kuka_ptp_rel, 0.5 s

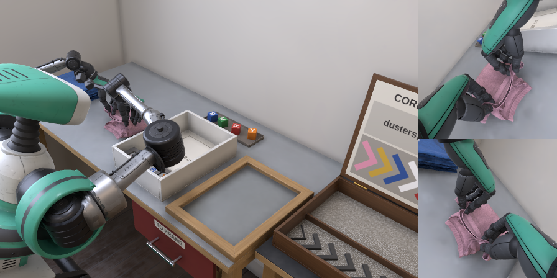R joints 122 2 -90 84 -106 66 -123, 545 196 62, -4 6 -100, 85 53 0, 0, tips 16 40 125, 21 56 126, 5 55 126, -13 48 122, -28 50 110. L joints 84 80 -48 112 94 -69 3, 547 296 61, -4 -6 -100, -88 48 0, 0, tips 13 -42 124, 22 -53 126, 4 -55 123, -13 -48 121, -28 -50 109. Torso joints 89. Base. Camera -164 -936 873, 58 59 -56, 72 -69 2

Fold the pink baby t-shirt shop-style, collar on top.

R: PTP_REL {A1 -1.22, A2 0.45, A3 -1.52, A4 1.89, A5 -2.36, A6 -1.51, A7 2.26}
R: GRIP(0.0)
L: PTP_REL {A1 -2.34, A2 1.65, A3 -0.94, A4 1.81, A5 -0.57, A6 3.32, A7 0.14}
